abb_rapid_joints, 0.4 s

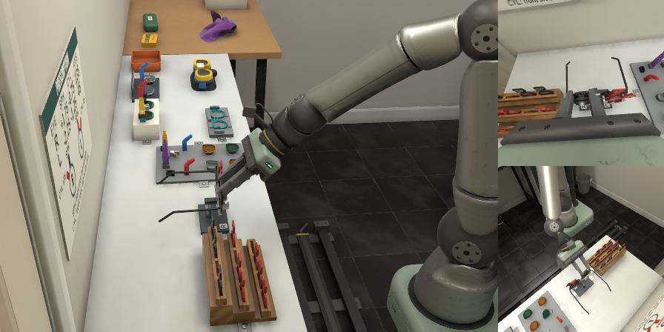R joints 34 4 -4 131 78 28 76, 471 -213 124, 72 1 -69, 0 -100 -2, 28. Torso joints 476. Camera 575 708 766, -14 -83 -54, -99 14 3
MoveAbsJ [34.4,3.5,-4.3,130.8,77.5,28.3,76.0], vmax, fine, tool0;
g_MoveTo 28.3;
Set_torso [475.7];

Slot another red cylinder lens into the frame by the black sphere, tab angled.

MoveAbsJ [34.2,0.1,-4.5,132.5,73.1,28.5,80.5], vmax, fine, tool0;
